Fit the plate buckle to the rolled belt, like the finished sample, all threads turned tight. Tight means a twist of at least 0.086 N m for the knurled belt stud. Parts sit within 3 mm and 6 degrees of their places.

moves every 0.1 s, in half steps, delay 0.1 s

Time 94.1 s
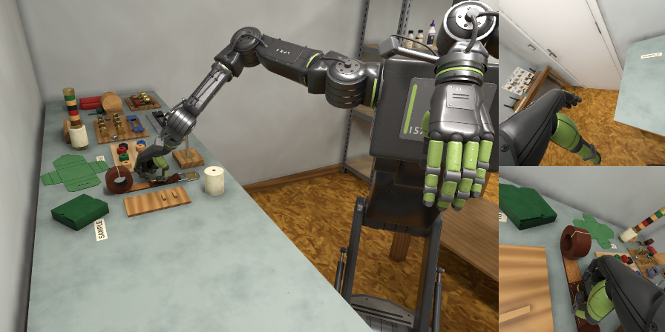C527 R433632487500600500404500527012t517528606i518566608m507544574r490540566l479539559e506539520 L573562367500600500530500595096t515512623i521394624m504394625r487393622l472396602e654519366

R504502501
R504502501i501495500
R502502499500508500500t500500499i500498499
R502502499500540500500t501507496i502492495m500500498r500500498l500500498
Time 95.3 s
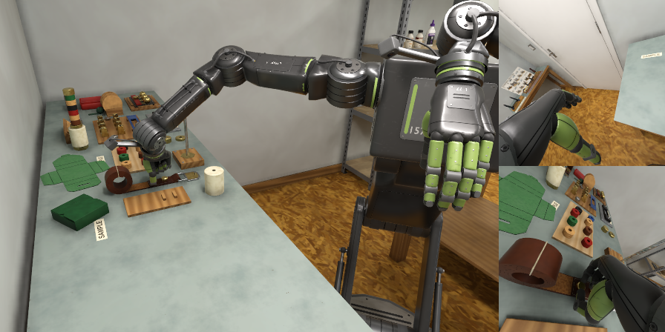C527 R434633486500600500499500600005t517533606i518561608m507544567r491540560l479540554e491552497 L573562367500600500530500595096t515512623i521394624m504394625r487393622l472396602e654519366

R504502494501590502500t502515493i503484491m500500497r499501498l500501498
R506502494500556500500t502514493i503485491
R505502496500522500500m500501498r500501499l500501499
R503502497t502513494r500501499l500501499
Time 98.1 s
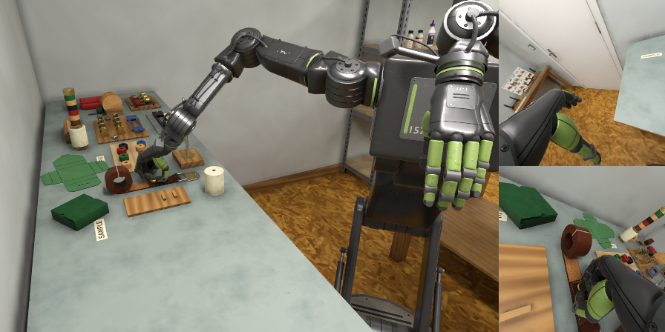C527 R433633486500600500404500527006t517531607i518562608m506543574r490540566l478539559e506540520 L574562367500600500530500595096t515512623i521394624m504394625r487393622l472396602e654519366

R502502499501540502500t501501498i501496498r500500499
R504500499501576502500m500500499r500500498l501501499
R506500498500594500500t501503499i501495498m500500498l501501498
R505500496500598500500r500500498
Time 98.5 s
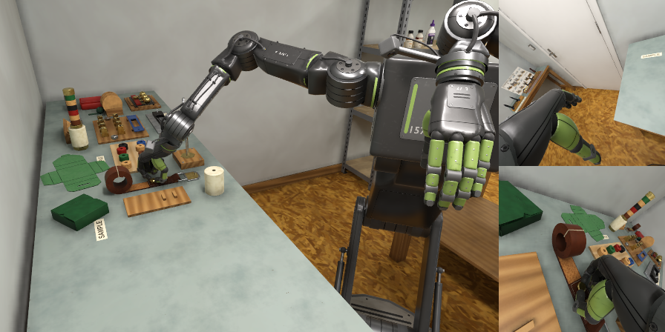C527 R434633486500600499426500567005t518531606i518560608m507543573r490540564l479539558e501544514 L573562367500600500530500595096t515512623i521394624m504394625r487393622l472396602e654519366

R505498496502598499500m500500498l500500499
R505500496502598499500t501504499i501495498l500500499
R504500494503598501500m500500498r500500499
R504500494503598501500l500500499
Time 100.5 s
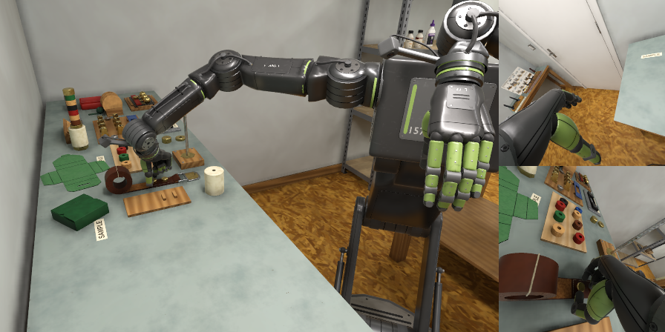C527 R434632486500600500472500596012t518528606i517566608m507543572r490541563l478539557e495549505 L574562367500600500530500595096t515512623i521394624m504394625r487393622l472396602e654519366

R501498502499384498500r500500502
R500498500497384499500m500500501r500500502l501500502
R502498499497388499500
R503496501498424501500
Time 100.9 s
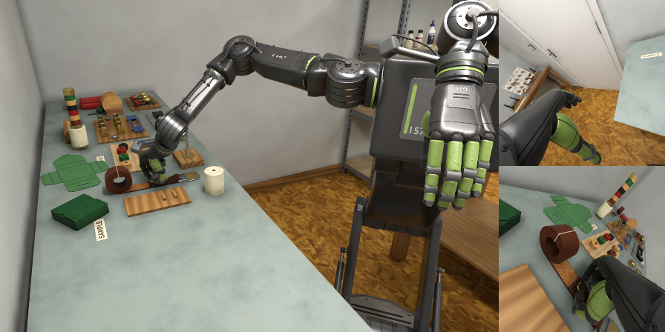C527 R434632486501600500408500540012t517528606i517566608m507543574r490540566l479539559e504541519 L573562367500600500530500595096t515512623i521394624m504394625r487393622l472396602e654519366

R501496502499468503500
hold
hold
R502498499500502500500
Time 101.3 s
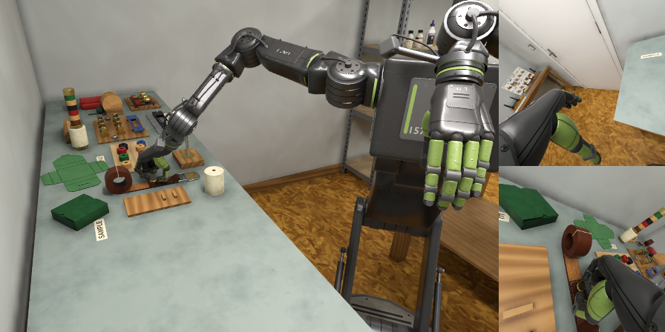C527 R434632486500600500403500526012t517528606i517566608m507543574r490540566l479539560e506540520 L573562367500600500530500595096t515512623i521394624m504394625r487393622l472396602e654519366

hold
Rt500505500i500495500
R503500501
R500502500i500495500
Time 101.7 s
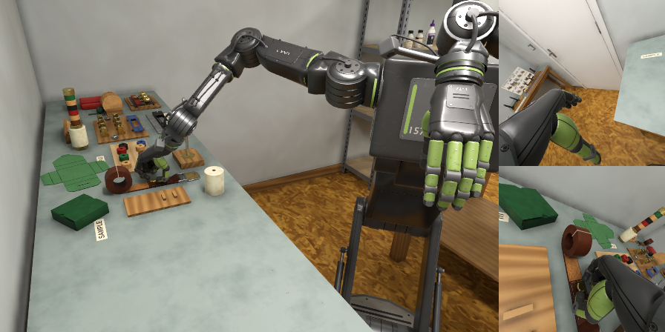C527 R434633486500600500404500527006t517532606i518562608m507543574r490540566l479539560e506540520 L573562367500600500530500595096t515512623i521394624m504394625r487393622l472396602e654519366

R500502500i500496500
R502502499500516500500t501501498i501496498r500500499e495514497
R502502499500554500500m500500499r500500498l500500499
R502502499500584500500t501503499i501496498m500500498l500500498
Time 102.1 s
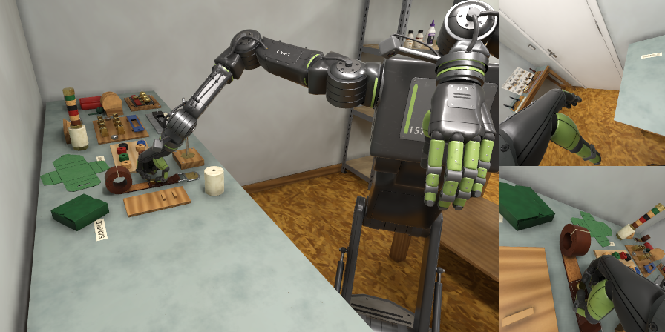C527 R434633486500600500410500543005t517531605i518561607m507543574r490540565l479539559e504542519 L574562367500600500530500595096t515512623i521394624m504394625r487393622l472396602e654519366

R504500499500596500500r500500498
R504500499502598499500m500500498
R504500499503598501500l500500499
R504500499503600501500
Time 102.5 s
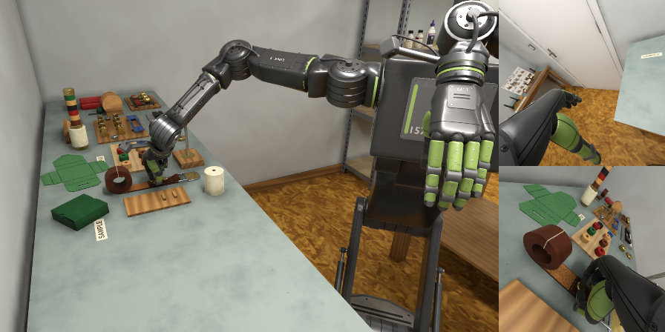C527 R434633486500600500461500592005t517532606i518561607m507543571r490540564l479539557e496548507 L574562367500600500530500595096t515512623i521394624m504394625r487393622l472396602e654519366

R504500499500598500500
R504500499500600500500
R503500497502600499500r500501499
R503500497502584499500
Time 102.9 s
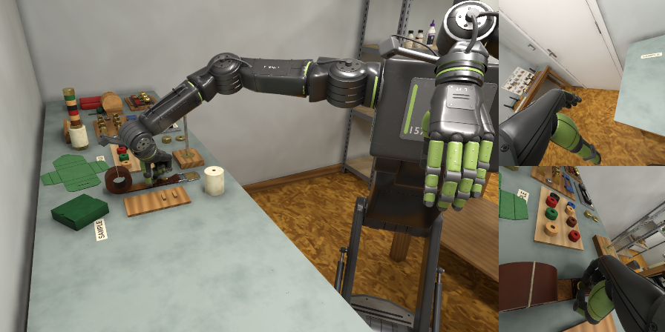C527 R435633485500600500540500591005t517532606i518561607m507543571r491541563l479539557e489555491 L573562367500600500530500595096t515512623i521394624m504394625r487393622l472396602e654519366

R504500499501544502500
hold
R504500501500502500500
hold
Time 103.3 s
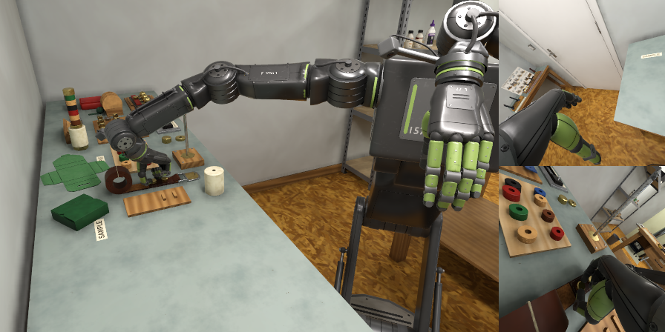C527 R435633485500600500551500586005t517532606i518561607m507543571r491541563l479539557e488557486 L573562367500600500530500595096t515512623i521394624m504394625r487393622l472396602e654519366

hold
R503498501t500501499i500497499
R503496501t500501500i500499500
R503496503498494501500t500498500i500502500
R502494506498484501500t500496501i500504500
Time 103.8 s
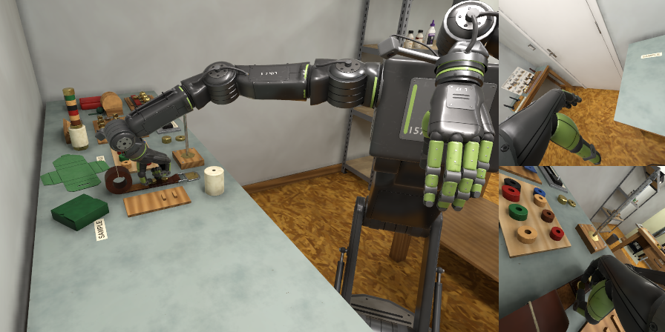C527 R434633485500600500548500588006t517531606i518562608m507543571r491541563l479539557e488557487 L573562367500600500530500595096t515512623i521394624m504394625r487393622l472396602e654519366

R502494506500450500500t500496501
R501496504500414500500t500497500m500500501r500500501l500500501
R503496503499392498500i499501500m500500502r500500502l500500502e526470580
R503496503499386498500m500500503
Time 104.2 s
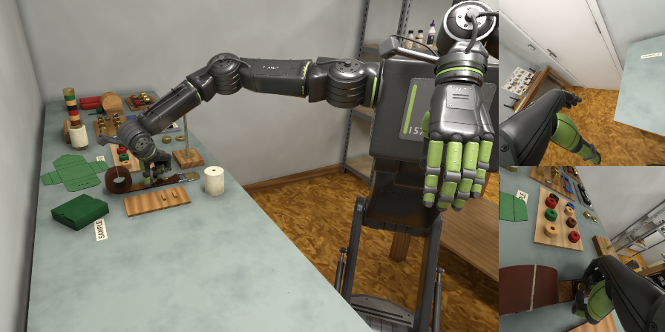C527 R434632486500600500495500600011t517528606i518565608m507543572r491541564l479539558e492551500 L573562367500600500530500595096t515512623i521394624m504394625r487393622l472396602e654519366

R501498502497384499500r499500502
R501498502498386501500i500501500e545468574
R501498502498384501500r500499501l500500501
R502496499497386499500
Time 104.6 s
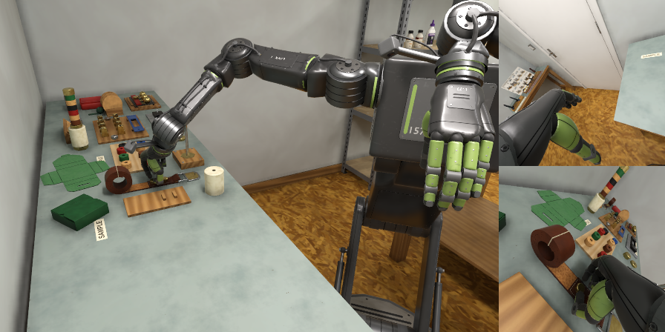C527 R433632486500600500420500560012t517528606i517566608m507543574r490541565l478539559e502544516 L573562367500600500530500595096t515512623i521394624m504394625r487393622l472396602e654519366

R502496499500424500500
R503496501501470502500
hold
hold
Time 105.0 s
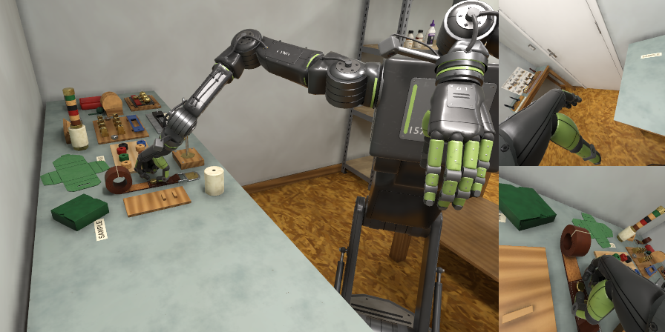C527 R434632486500600501404500529012t517528606i517566608m507543574r490540566l478539560e506541521 L574562367500600500530500595096t515512623i521394624m504394625r487393622l472396602e654519366

hold
hold
R502500499t500505500i500495500
R502502499
R502502499i500495500
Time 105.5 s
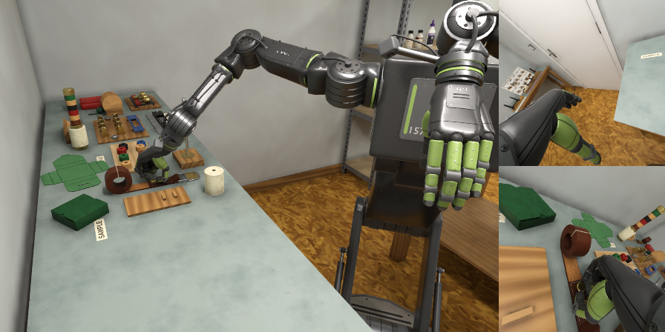C527 R433633486500600500404500529007t517531606i518563608m507543574r490540566l478539560e506541520 L573562367500600500530500595096t515512623i521394624m504394625r487393622l472396602e654519366

R502502499500506500500t500501500i500496500
R502502499500540500500t501502499i501496498m500500499r500500499l501500499
R503502501500576500500t501501499i501497498m500500498r500500498l501500498
R502502499500594500500
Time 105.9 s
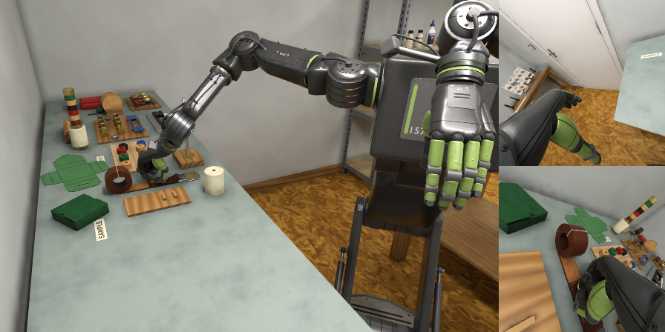C527 R434633486500600500416500555006t517531606i518561607m507543573r490540565l479539559e502543517 L574562367500600500530500595096t515512623i521394624m504394625r487393622l472396602e654519366

R502502499500598500500i500498499m500500498
R504500499503598501500r500501499l500500499
R504500499503598501500
R504500499500598500500
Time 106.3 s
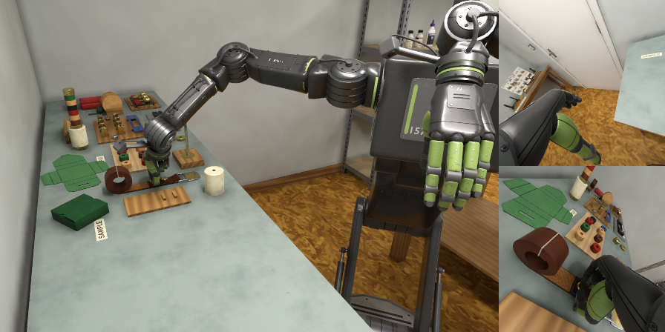C527 R434633486499600500474500597006t517532605i518561607m507543571r490541563l479540557e494550504 L573562367500600500530500595096t515512623i521394624m504394625r487393622l472396602e654519366

R504500499500598500500
R504500499502598499500
R503500497500590500500
R503500497500556500500
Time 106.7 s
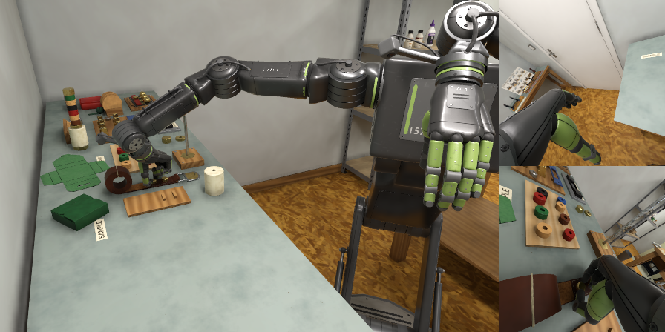C527 R434633485500600500543500590005t518532605i518561607m507543571r490541563l479540557e489556488 L573562367500600500530500595096t515512623i521394624m504394625r487393622l472396602e654519366

R504498499
hold
hold
Ri500499500
R503496501i500500501
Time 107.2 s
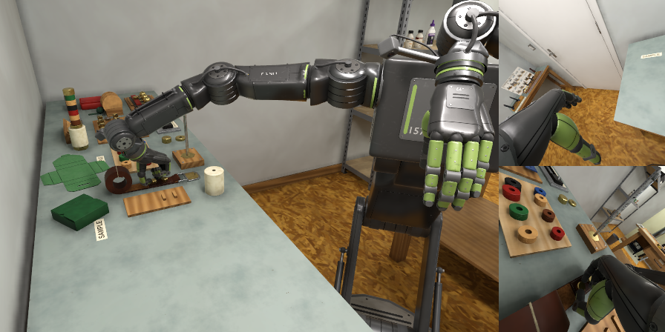C527 R434633485500600500551500586005t518532605i518562607m507543571r490541563l479540557e488557486 L573562367500600500530500595096t515512623i521394624m504394625r487393622l472396602e654519366

R503494501500496500500t500498500i500502500
R503494503500484500500t500496500i500503499
R504494505500448500500t500497500i500503499
R502494508500412500500m500500501r500500501l500500501
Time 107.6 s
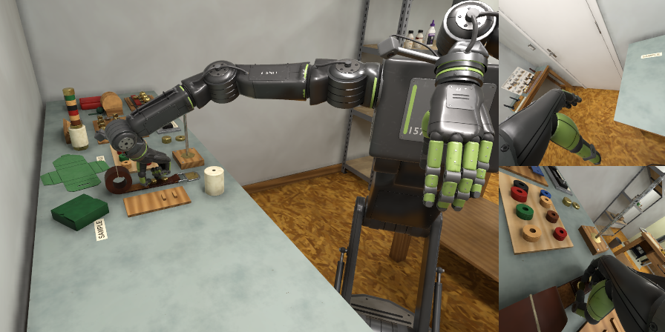C527 R434633485500600500534499594010t518529605i518564607m507543571r490541563l479540557e489555491 L573562367500600500530500595096t515512623i521394624m504394625r487393622l472396602e654519366

R502496506498394501500t499499501i499502501m500500502r500500502l500500502e528472581 Le494498502
R501496504497388499500
R502498499497386499500m500500502
R503498501500384500500r500499501
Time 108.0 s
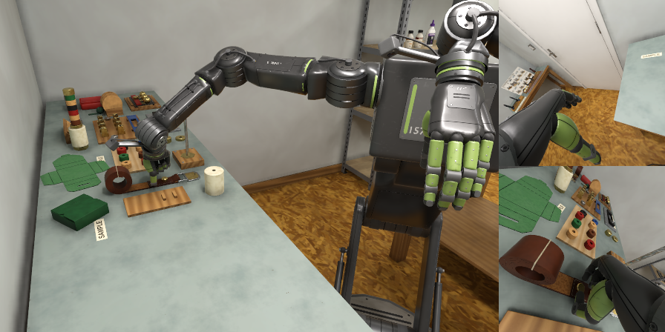C527 R434632486500600500444500583012t517528606i517566608m507543574r490541565l479539559e497548509 L573562367500600500530500595096t515512623i521394624m504394625r487393622l472396602e654519366

R502498499500384500500e550466570
R500498500497386499500
R500496500498422501500
R503496501499470503500
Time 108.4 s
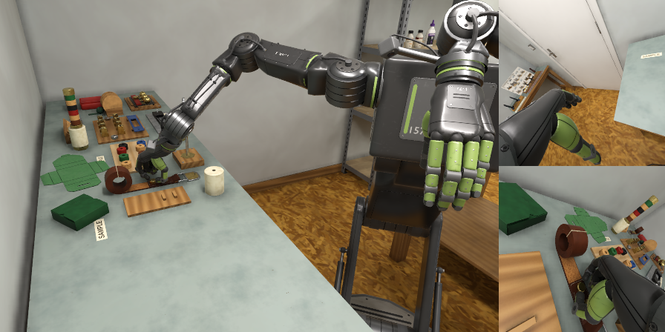C527 R434632486500600500404500529012t517528606i517566608m507543574r490540566l479539559e506542521 L574562367500600500530500595096t515512623i521394624m504394625r487393622l472396602e654519366

hold
R500498500500500500500
hold
hold
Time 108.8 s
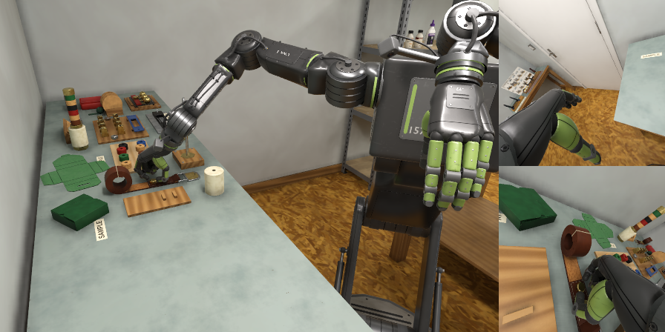C527 R433632486500600500404500529012t517528606i517566608m507543574r490540566l479539559e506541521 L573562367500600500530500595096t515512623i521394624m504394625r487393622l472396602e654519366

R503498501t501503500i501496500
R503502501t501505500i501495500
Ri501495500
R502502499500508500500t500503500i500496500
R502500499500542500500t500501499i500497499
